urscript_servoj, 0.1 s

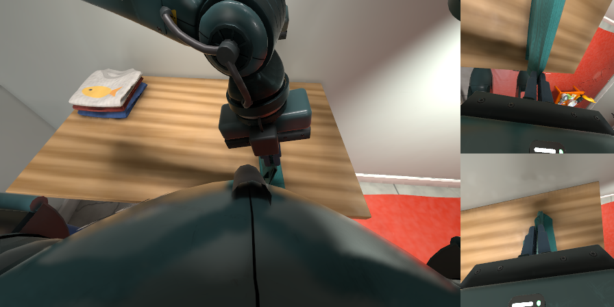R joints 114 4 -118 63 -77 74 -127, 610 -39 918, 34 -12 -93, 2 -99 14, 5. L joints 119 17 -97 124 -71 59 -74, 270 -54 914, 0 -31 -95, 1 -95 31, 5. Torso joints 257. Base. Head 5 56. Camera 100 6 1172, 56 5 -83, 9 -100 0
servoj([1.9955, 0.0674, -2.0519, 1.1012, -1.3416, 1.2909, -2.2223]) # right
rq_move(243) # right
servoj([2.0698, 0.2955, -1.6950, 2.1726, -1.2379, 1.0324, -1.3000]) # left
rq_move(244) # left
set_torso([0.257])
set_base([0.000, 0.000, 0.0000])
set_head([0.0870, 0.9781])

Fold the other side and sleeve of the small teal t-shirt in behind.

servoj([2.0276, 0.1076, -2.0536, 1.1270, -1.3403, 1.3132, -2.2490]) # right
rq_move(239) # right
servoj([2.0757, 0.2774, -1.6615, 2.1429, -1.2255, 1.0101, -1.2960]) # left
rq_move(239) # left
set_torso([0.256])
set_head([0.0862, 0.9762])
